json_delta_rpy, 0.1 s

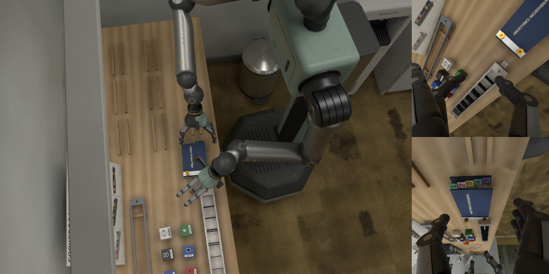R 443 55 107, 7 44 -90, -99 12 -3, 121, tips 0 -69 145, 23 68 147, 0 69 147, -23 68 147. L 485 268 168, 40 3 -92, -82 -43 -37, 55, tips 0 37 145, 23 -103 129, 0 -36 147, -23 -102 129. Base. Camera 551 625 1758, -8 -32 -94, -97 26 -1

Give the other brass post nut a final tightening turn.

{"right": {"position": {"x": -8.1, "y": -15.6, "z": 14.1}, "grip": 1.00, "thumb": {"thumb_x": 0.0, "thumb_y": -3.3, "thumb_z": 0.0}, "index": {"index_x": 0.0, "index_y": 3.3, "index_z": 0.0}, "middle": {"middle_x": 0.0, "middle_y": 3.3, "middle_z": 0.0}, "ring": {"ring_x": 0.0, "ring_y": 3.7, "ring_z": 0.0}}, "left": {"position": {"x": 0.1, "y": -0.5, "z": 0.1}, "grip": 0.49}}
